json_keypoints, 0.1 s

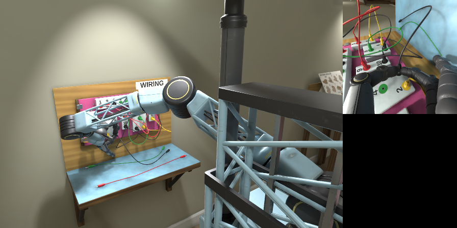R -168 876 909, 76 47 -44, -50 -1 -87, 4, tips 0 -16 159, 30 93 177, 0 11 162, -30 94 177. Base. Camera -479 -199 1342, 49 82 -29, 86 -52 -1
{"arm": {"points": [-259.1, 819.3, 961.8, -161.7, 876.1, 919.0, -173.4, 875.8, 898.4], "thumb": [0.0, -16.2, 159.4], "index": [30.3, 93.3, 176.6], "middle": [0.0, 10.8, 161.8], "ring": [-30.3, 93.9, 176.9]}, "base": [0.0, 0.0, 0.000]}

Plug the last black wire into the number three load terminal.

{"arm": {"points": [-258.0, 822.1, 960.4, -161.6, 878.8, 915.8, -171.5, 878.5, 898.5], "thumb": [0.0, -6.2, 153.4], "index": [30.3, 93.6, 176.4], "middle": [0.0, -4.2, 152.8], "ring": [-30.3, 94.6, 176.7]}, "base": [-0.1, 0.0, 0.000]}
